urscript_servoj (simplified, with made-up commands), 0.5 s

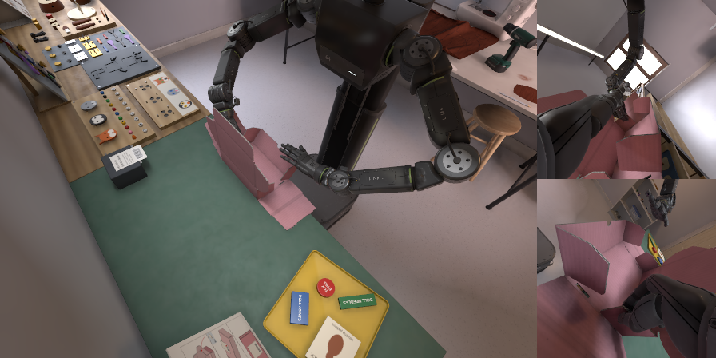R joints 43 48 -66 95 -95 48 116, 489 -151 831, 23 0 -97, 0 100 0, 0, tips 10 33 104, 15 43 104, 5 42 104, -9 35 47, -18 35 43. L joints 54 61 -97 106 -11 29 58, 382 101 873, 7 -57 -82, -10 81 -58, 24, tips 47 -87 63, 22 -118 85, 4 -129 86, -15 -122 82, -33 -103 72. Torso joints 767. Base. Camera 846 465 1629, -38 -42 -83, -77 63 4
right: servoj([0.7517, 0.8434, -1.1444, 1.6509, -1.6586, 0.8329, 2.0260])
right: rq_move(255)
right: set_thumb([0.010, 0.033, 0.104])
right: set_index([0.015, 0.043, 0.104])
right: set_middle([0.005, 0.042, 0.104])
right: set_ring([-0.009, 0.035, 0.047])
right: set_little([-0.018, 0.035, 0.043])
left: servoj([0.9462, 1.0643, -1.6950, 1.8468, -0.1870, 0.5028, 1.0124])
left: rq_move(180)
left: set_thumb([0.047, -0.087, 0.063])
left: set_index([0.022, -0.118, 0.085])
left: set_middle([0.004, -0.129, 0.086])
left: set_ring([-0.015, -0.122, 0.082])
left: set_little([-0.033, -0.103, 0.072])
set_torso([0.767])
set_base([0.000, 0.000, 0.0000])

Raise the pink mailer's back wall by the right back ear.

right: servoj([0.7505, 0.8385, -1.1458, 1.6397, -1.6541, 0.8351, 2.0213])
right: set_thumb([0.016, 0.060, 0.090])
right: set_index([0.016, 0.032, 0.099])
right: set_middle([0.004, 0.029, 0.097])
right: set_ring([-0.008, 0.035, 0.047])
left: servoj([0.8521, 0.8934, -1.6580, 1.5359, -0.1481, 0.6347, 0.9425])
left: set_thumb([0.048, -0.087, 0.063])
left: set_index([0.022, -0.120, 0.082])
left: set_middle([0.004, -0.129, 0.085])
left: set_ring([-0.014, -0.121, 0.082])
left: set_little([-0.033, -0.103, 0.071])
set_base([0.000, 0.000, -0.0004])
